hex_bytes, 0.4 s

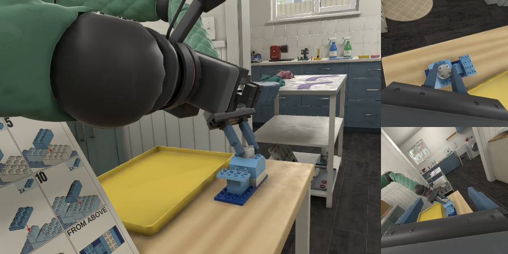R 49 39 424, 55 12 83, 76 33 -55, 110. L 112 232 693, 32 76 -57, -87 0 -49, 30. Base. Camera 314, -2 24 97, 100 7 0

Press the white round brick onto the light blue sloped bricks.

7F88158078008008000008547F17A47F58397F99AC800800800
